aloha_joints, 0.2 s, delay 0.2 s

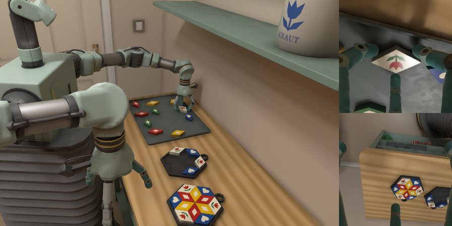R joints -16 119 26 120 -92 99 99, 355 -372 284, 0 0 -100, 0 100 0, 142, tips 0 -82 147, 71 41 147, -71 41 147. L joints 79 54 -92 56 -117 92 -49, 551 518 25, 1 0 -100, 92 -39 1, 57, tips 0 36 147, 32 -18 147, -31 -18 147. Torso joints 394. Base. Camera 468 -773 749, 0 86 -51, 100 2 4
[1.384, 0.946, -1.606, 0.973, -2.035, 1.607, -0.851, 0.40, 0.000, 0.036, 0.147, 0.032, -0.018, 0.147, -0.031, -0.018, 0.147, -0.279, 2.084, 0.462, 2.101, -1.606, 1.728, 1.730, 1.00, 0.000, -0.082, 0.147, 0.071, 0.041, 0.147, -0.071, 0.041, 0.147, 0.394, 0.000, 0.000, 0.000]

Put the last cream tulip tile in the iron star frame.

[1.383, 0.948, -1.605, 0.978, -2.035, 1.605, -0.846, 0.19, 0.000, 0.023, 0.147, 0.021, -0.012, 0.147, -0.020, -0.011, 0.147, -0.279, 2.084, 0.462, 2.101, -1.606, 1.728, 1.730, 1.00, 0.000, -0.082, 0.147, 0.071, 0.041, 0.147, -0.071, 0.041, 0.147, 0.394, 0.000, 0.000, 0.000]
